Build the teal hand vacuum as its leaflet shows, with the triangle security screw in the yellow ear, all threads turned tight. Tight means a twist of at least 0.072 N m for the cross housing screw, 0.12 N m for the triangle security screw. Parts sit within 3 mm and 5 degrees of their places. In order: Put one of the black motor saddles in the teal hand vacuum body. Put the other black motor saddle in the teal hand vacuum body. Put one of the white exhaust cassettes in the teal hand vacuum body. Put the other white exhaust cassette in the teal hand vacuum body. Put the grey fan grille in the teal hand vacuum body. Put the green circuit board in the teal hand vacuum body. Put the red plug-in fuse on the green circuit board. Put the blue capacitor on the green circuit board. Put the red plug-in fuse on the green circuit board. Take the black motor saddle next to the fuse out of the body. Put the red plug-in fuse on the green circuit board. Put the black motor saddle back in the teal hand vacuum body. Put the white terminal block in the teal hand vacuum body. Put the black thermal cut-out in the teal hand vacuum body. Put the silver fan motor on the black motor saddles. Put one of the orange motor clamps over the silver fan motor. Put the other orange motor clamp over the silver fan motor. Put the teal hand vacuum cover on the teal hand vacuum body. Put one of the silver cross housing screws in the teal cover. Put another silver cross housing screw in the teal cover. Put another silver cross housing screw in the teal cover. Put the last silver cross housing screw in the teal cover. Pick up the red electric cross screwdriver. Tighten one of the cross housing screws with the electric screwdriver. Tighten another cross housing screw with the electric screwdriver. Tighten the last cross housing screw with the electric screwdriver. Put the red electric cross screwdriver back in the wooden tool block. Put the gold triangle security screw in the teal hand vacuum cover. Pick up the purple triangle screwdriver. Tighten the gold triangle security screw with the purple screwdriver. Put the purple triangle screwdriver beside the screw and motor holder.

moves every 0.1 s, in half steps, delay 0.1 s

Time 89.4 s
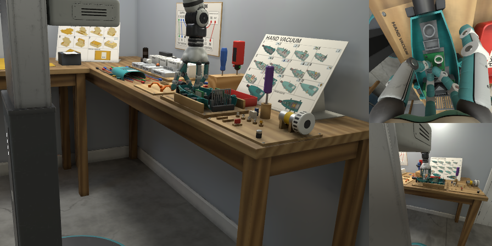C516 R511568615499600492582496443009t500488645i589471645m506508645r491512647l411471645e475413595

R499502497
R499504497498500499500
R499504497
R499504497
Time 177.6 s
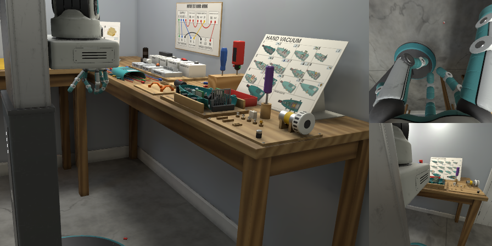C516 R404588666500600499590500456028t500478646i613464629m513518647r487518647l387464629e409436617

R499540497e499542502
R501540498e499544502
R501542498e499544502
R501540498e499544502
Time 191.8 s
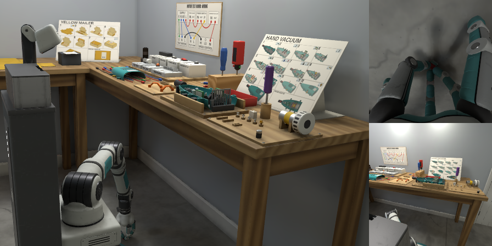C516 R430793706500600500591500458010t500487644i601467638m508511645r493510645l399467639e425649644

R500486500t500504498i496501503m497496498r502498498l504501502
R500484500t500504498i495502503m497495497r502497498l505502503
R500484500t500505497l506502503
R500482500i496502502r502498499l506502503
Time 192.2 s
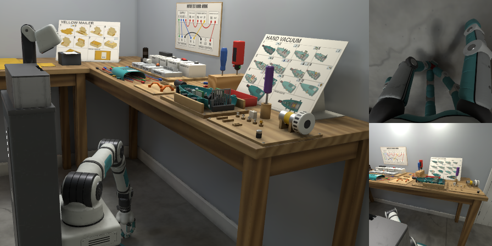C516 R430790706500600500591500458008t500488644i595469642m508511646r494507643l405469642e425647643

R500482500i495502503l505502503
R500482500i495501503l504501502
R500488500t500504498i496501502
hold
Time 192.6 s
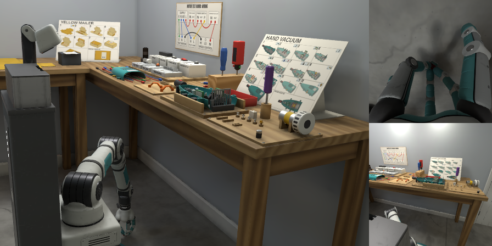C516 R430787706500600500591500458006t500489644i591471645m508512646r495506643l410471645e425644643

hold
R498478499i499500500
R498456496
R487446480
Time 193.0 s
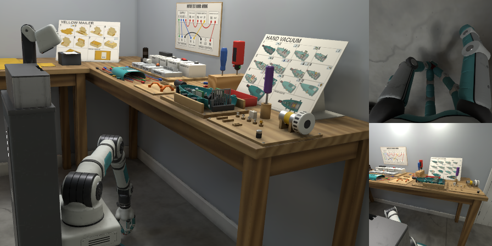C516 R430782706500600500591500458006t500489644i589471645m508512646r495506643l410471645e424640643

R474448458
R466444448
R464442447
R465440446
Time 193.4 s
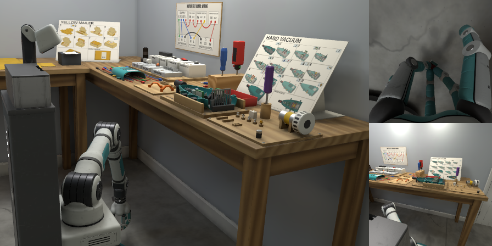C516 R423771696500600501591500458006t500489644i589471645m508512646r495506643l410471645e421623639

R466442444
R464440445
R464440445
R464442445
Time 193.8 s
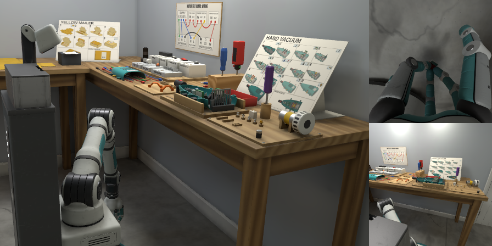C516 R415758684500600501591500458006t500489644i589471645m508512646r495506643l410471645e416607632

R465442446
R466444448
R469446451
R472454457
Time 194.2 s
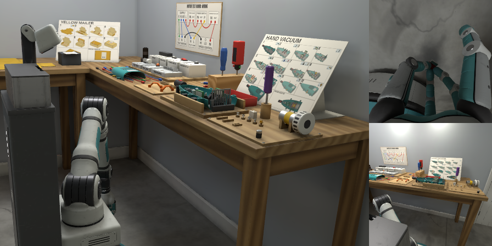C516 R408746673500600501591500458006t500489644i589471645m508512646r495506643l410471645e412594623

R475460464
R480470471
R487478480
R495488490
